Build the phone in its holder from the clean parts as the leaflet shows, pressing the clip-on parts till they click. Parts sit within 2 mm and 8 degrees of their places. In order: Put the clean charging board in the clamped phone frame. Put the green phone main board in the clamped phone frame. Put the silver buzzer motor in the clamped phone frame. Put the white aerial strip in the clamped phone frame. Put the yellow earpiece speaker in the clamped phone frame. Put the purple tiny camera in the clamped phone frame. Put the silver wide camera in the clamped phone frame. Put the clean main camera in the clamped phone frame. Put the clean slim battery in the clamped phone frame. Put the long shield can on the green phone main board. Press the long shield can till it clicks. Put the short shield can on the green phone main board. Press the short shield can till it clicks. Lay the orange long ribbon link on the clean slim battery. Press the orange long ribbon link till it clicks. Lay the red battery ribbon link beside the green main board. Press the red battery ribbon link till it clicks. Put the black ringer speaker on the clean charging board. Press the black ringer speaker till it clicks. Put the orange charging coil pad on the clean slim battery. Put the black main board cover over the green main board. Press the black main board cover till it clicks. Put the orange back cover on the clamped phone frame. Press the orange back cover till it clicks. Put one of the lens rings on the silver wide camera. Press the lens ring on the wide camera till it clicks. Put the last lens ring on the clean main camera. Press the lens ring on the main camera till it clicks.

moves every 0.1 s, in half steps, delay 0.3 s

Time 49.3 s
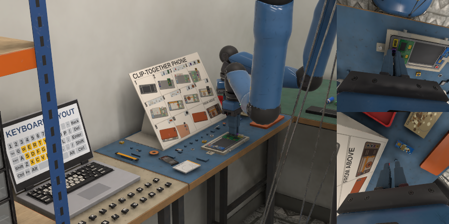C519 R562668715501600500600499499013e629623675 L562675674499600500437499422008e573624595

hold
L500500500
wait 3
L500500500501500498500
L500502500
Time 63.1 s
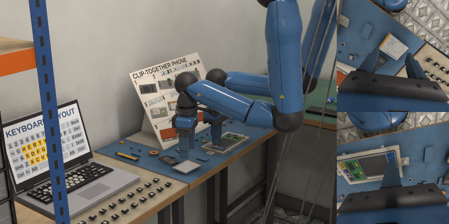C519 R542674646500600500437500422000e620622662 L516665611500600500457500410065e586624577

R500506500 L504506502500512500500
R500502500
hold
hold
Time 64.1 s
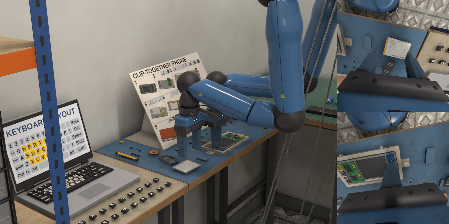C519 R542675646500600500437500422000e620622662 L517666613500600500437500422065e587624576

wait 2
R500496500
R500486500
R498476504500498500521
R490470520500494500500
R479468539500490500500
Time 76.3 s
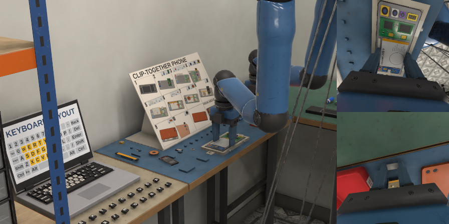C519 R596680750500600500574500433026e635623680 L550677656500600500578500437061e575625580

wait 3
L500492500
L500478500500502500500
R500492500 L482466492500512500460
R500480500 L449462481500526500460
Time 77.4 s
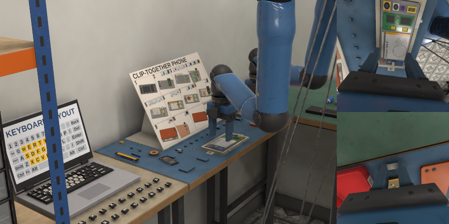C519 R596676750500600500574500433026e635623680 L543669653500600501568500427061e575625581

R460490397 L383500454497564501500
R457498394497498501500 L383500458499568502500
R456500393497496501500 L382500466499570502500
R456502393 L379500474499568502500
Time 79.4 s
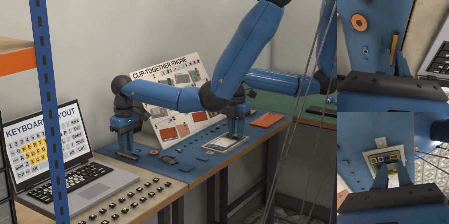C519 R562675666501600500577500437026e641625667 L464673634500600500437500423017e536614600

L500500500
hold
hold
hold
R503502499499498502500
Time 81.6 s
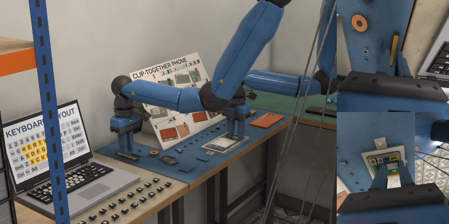C519 R562676666500600500578500437030e642625667 L464673634500600500437500423017e536614600

hold
hold
hold
hold
hold
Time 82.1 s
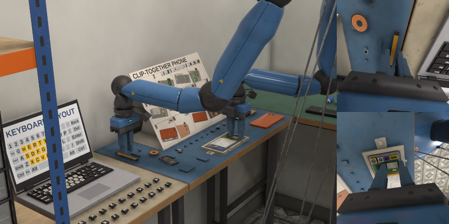C519 R562675666500600500578500437023e642625667 L464673634500600500437500423017e536614600

R500500500
R500502500
R498506499
R498510499
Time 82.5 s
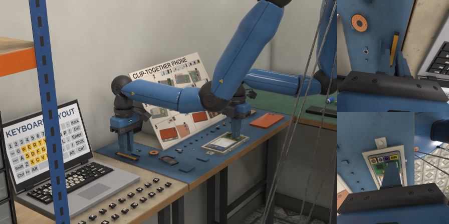C519 R562675666500600500578500437000e642625667 L464673634500600500437500423017e536614600

R500510500
R502514501
R502518501
R502522501
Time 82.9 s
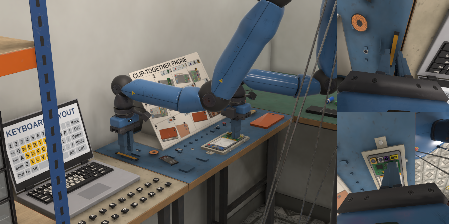C519 R562676666500600500578500437000e642624667 L464673634500600500437500423017e536614600

R502526501
R502528501
hold
hold
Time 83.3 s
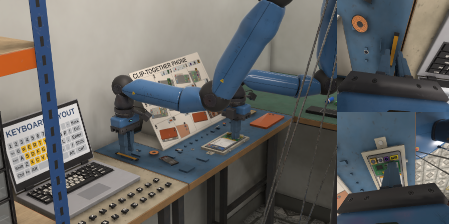C519 R562676666499600500578501437000e642624667 L464673634500600500437500423017e536614600

R502514501
R502500501
R502488501
R499474502500506500522
R494464515500524500500
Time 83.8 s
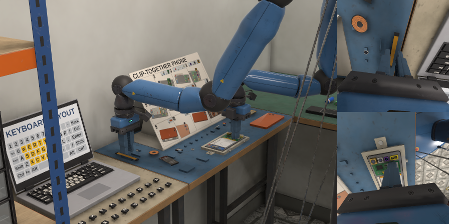C519 R562676666500600500578500437000e642625667 L464673634500600500437500423017e536614600

R487462531500544500500
R479474552500562500500
R471490566500574500500
R468498571500582500500
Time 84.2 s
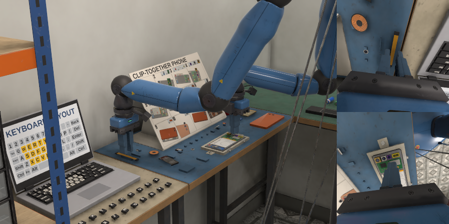C519 R561669669500600500566500424012e639625667 L464673634500600500437500423017e536614600

R468500571500586500500
R469500569500588500500
R470502568502584501500
R475508561502576501500
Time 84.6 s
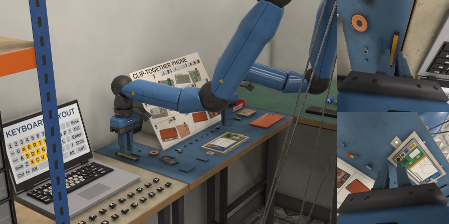C519 R554668684500600499510499401022e631624669 L464673634500600500437500423017e536614600

R479516552500564500500
R487522531500544500500
R495522511502526501500
R500514500502512501500
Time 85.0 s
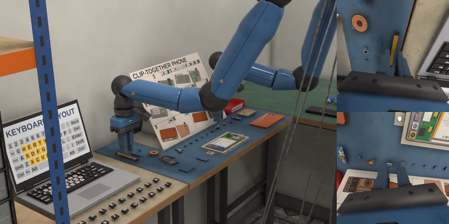C519 R548670698500600499454499411022e623622673 L464673634500600500437500423017e536614600

hold
hold
hold
R500504500501506498500
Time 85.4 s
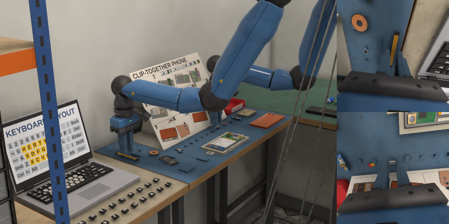C519 R547673699500600500443500418022e623622673 L464673634500600500437500423017e536614600

R502510501502512496500
R502516501501512498500
R500518500502510501500
R500518500
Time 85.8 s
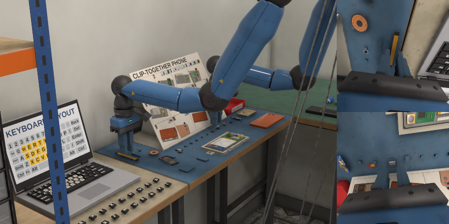C519 R547674699501600500441501419022e622622673 L464673634500600500437500423017e536614600

R502512501
hold
R500502500
hold
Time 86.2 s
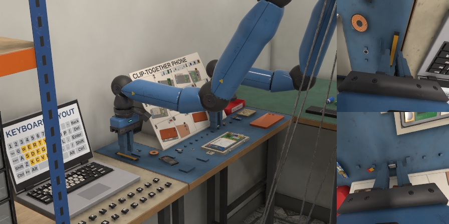C519 R547678699501600501436502423022e623622673 L464673634500600500437500423017e536614600

hold
R500498500500500500490
hold
hold
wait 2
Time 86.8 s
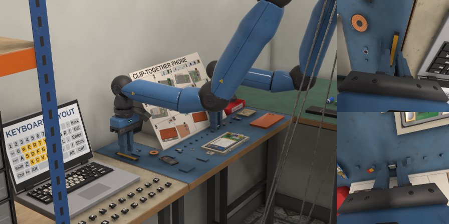C519 R547678699501600501436502423022e623622673 L464673634500600500437500423017e536614600

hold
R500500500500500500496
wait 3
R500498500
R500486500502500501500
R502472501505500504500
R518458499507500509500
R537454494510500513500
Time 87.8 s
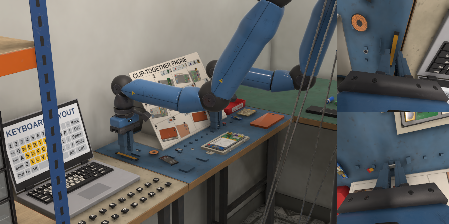C519 R547678700501600501436502423015e623622673 L464673634500600500437500423017e536614600

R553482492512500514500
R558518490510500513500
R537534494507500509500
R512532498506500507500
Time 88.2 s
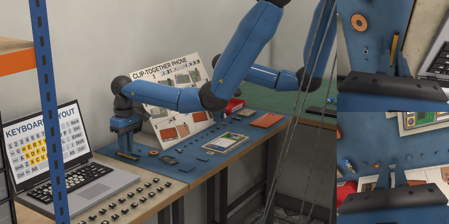C519 R551670699495600506436501423015e630624671 L464673634500600500437500423017e536614600

R500524500
R497516501
R497510501
R500506500
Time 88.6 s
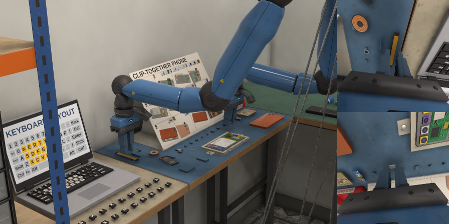C519 R559676698487598513436501423015e643625666 L464673634500600500437500423017e536614600

R503504499
R503504499
R500502500
hold
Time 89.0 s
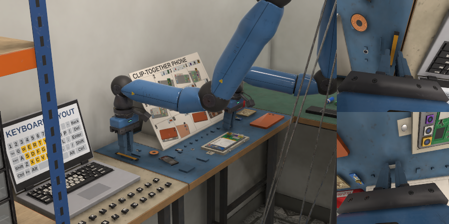C519 R559678698487598513436501423015e643625666 L464673634500600500437500423017e536614600

hold
R498500499500500500510
hold
R500500500
hold
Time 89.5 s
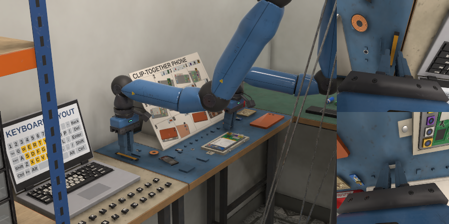C519 R559678698487598513436502423015e643625666 L464673634500600500437500423017e536614600

hold
hold
hold
hold
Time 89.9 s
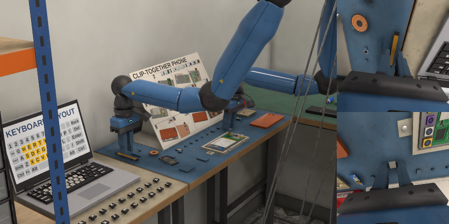C519 R559678698487598513436501423025e643625666 L464673634500600500437500423017e536614600

R500494500
R500484500500498500500
R501476498499484497503
R501476498495464496500
R499482497496444494500
R500486496497428492500
R500488494496418490500
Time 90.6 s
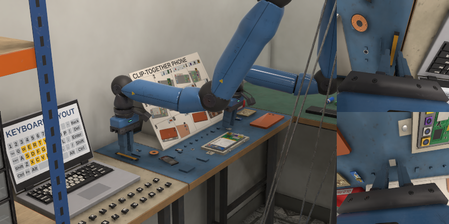C519 R559675698487599511443502418025e642625667 L464673634500600500437500423017e536614600

R498492495498412490500
R496496494500408489500
R497500492502410490500
R499504493504416491500
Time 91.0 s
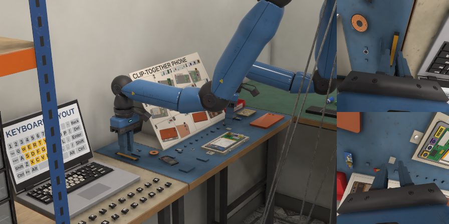C519 R559672697489599502488501401028e639624668 L464673634500600500437500423017e536614600

R500510496503424493500
R498512499502440494500
R500514500503462497500
R502510501503480499500
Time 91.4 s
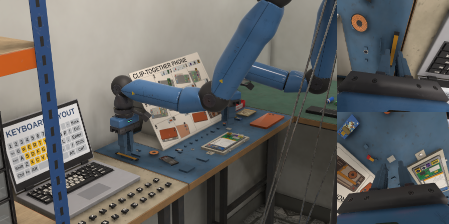C519 R558672695498600499558500419028e634624670 L464673634500600500437500423017e536614600

R503504499
hold
R500500500
hold
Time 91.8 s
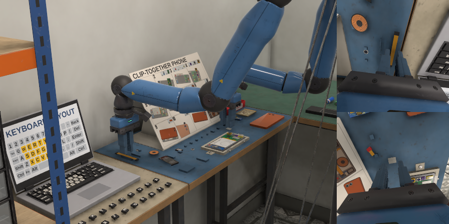C519 R558675695500600500577500436028e633624670 L464673634500600500437500423017e536614600

R500502500
R500506500
R500512500
R500516500
R500516500
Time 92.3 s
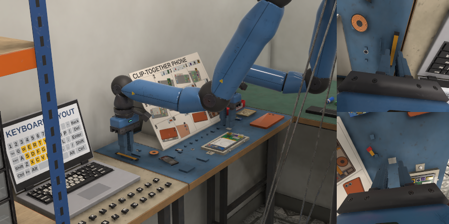C519 R558675695500600500577500436028e633624670 L464673634500600500437500423017e536614600

R501514498
R501508498
hold
R500500500
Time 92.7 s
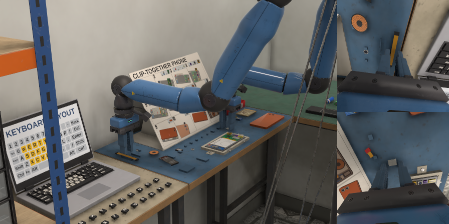C519 R558679695500600500577500436028e634624669 L464673634500600500437500423017e536614600

hold
hold
R500500500500500500488
hold
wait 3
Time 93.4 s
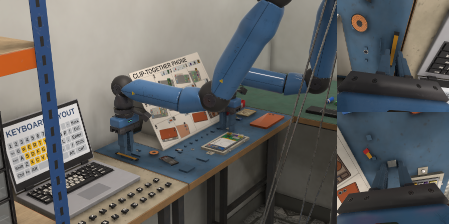C519 R558680695500600500577500436027e634624669 L464673634500600500437500423017e536614600

hold
R500500500500500500496
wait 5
R500492500
R500480500
R499462491
R497446475
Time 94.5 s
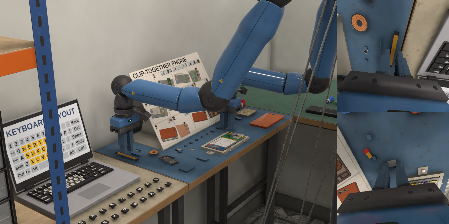C519 R558680695500600500577500436019e634624669 L464673634500600500437500423017e536614600

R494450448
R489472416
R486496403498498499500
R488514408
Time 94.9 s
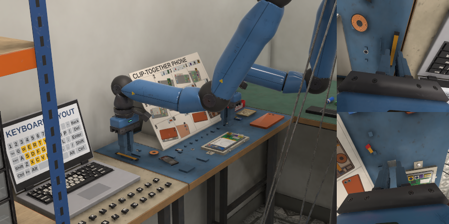C519 R557670691500600500577500436019e633624669 L464673634500600500437500423017e536614600

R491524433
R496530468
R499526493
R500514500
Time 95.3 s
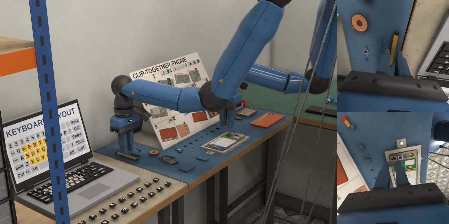C519 R555670672500600500578500437019e634624667 L464673634500600500437500423017e536614600

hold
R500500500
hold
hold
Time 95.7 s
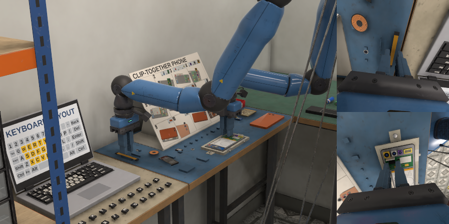C519 R555675670500600500577500437015e634624667 L464673634500600500437500423017e536614600

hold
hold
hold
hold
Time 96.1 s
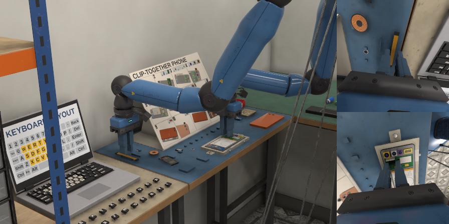C519 R555675670500600500577500437015e634624667 L464673634500600500437500423017e536614600

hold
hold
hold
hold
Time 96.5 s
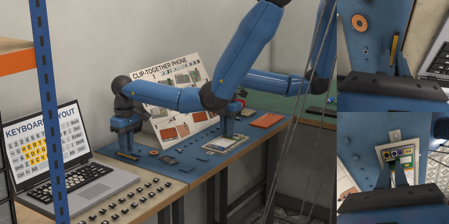C519 R555675670500600500577500437015e634624667 L464673634500600500437500423017e536614600

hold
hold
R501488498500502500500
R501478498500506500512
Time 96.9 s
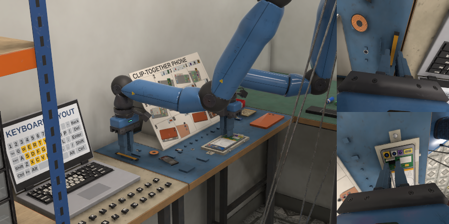C519 R555675670500600500577500437015e634624667 L464673634500600500437500423017e536614600

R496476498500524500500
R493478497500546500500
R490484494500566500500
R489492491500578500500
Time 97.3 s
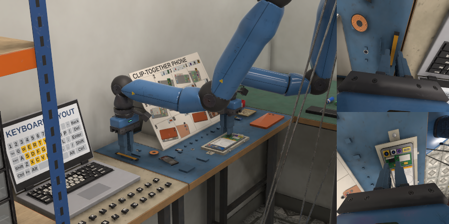C519 R554671669500600500572500430015e633624667 L464673634500600500437500423017e536614600

R489498491500586500500
R489500491500592500500
R489500491500592500500
R488500493500588500500
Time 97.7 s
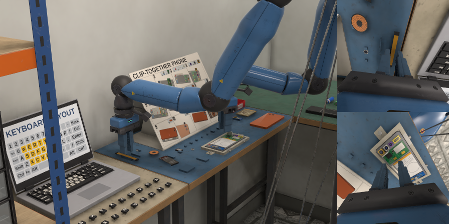C519 R552669668500600500523500403027e631624667 L464673634500600500437500423017e536614600

R488502493500580500500
R489506491500568500500
R492510492500548500500
R495512496500528500500
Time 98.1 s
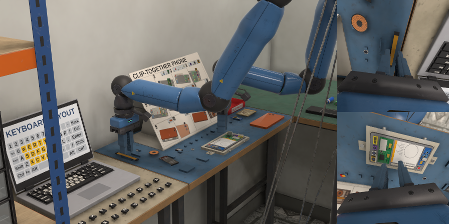C519 R549669666500600500458500409027e628623666 L464673634500600500437500423017e536614600

R498508499500514500500
hold
hold
R503488499498500499500
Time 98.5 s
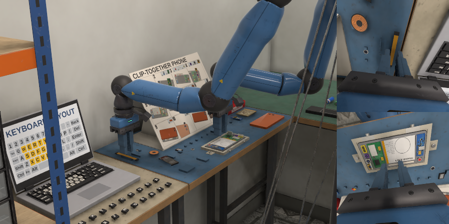C519 R548671665500600500437500423027e627623666 L464673634500600500437500423017e536614600

R504476502497506497500
R511476509495524496500
R521482517493546495500
R526490521492564494500
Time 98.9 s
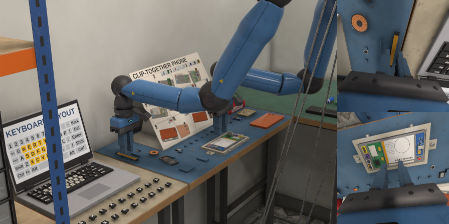C519 R548669665501600499435500424027e627623666 L464673634500600500437500423017e536614600

R527496520488576493500
R525498519487586495500
R520500519486590496500
R518500518487590499500
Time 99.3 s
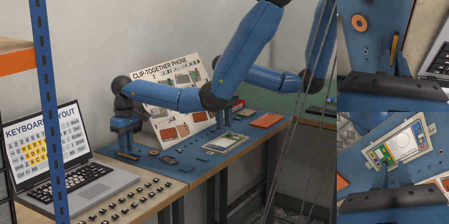C519 R553666669503600491408499461027e629624668 L464673634500600500437500423017e536614600

R518502518489588500500
R518508518490580502500
R517512518490568504500
R509514510494548504500
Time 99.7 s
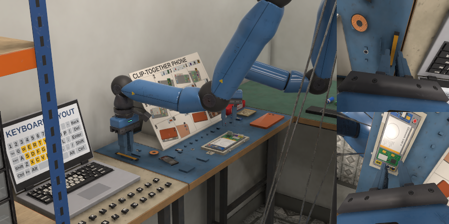C519 R557667674495598482404500527027e637624668 L464673634500600500437500423017e536614600

R502516505497528501500
R499512502499512502500
hold
R500500500500500500500
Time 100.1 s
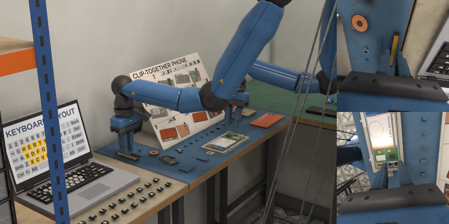C519 R560670676485597480421500561027e644625666 L464673634500600500437500423017e536614600

hold
hold
R501502498
R501508498
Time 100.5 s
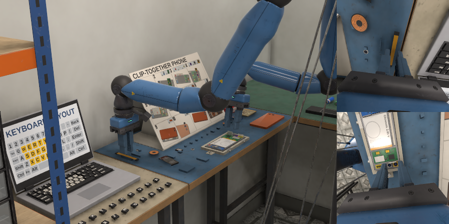C519 R560670676484597480422500563027e645625666 L464673634500600500437500423017e536614600

R501514498
R498518499
R498516499
R499510497
hold
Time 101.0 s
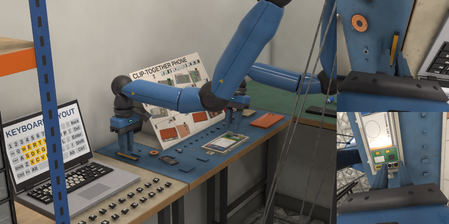C519 R560673676485597480422500563027e645624666 L464673634500600500437500423017e536614600

hold
hold
hold
R500500500500500500489
